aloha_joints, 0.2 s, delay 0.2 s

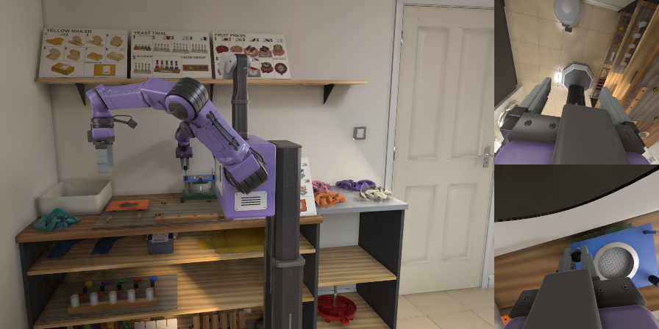R joints 131 53 -67 46 43 -63 31, 233 -889 1018, -4 -34 -94, -99 10 1, 19. L joints 145 19 51 84 -5 -104 77, 499 97 1208, 0 0 -100, 0 -100 0, 94. Torso joints 779. Base. Camera 273 1319 1417, -18 -97 -17, -98 18 0
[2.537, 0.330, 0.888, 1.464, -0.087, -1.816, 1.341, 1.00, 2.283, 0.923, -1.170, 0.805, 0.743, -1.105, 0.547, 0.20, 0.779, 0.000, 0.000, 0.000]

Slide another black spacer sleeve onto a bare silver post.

[2.529, 0.308, 0.891, 1.443, -0.079, -1.823, 1.346, 1.00, 2.183, 0.985, -1.076, 0.746, 0.729, -1.074, 0.556, 0.00, 0.779, 0.000, 0.000, 0.000]
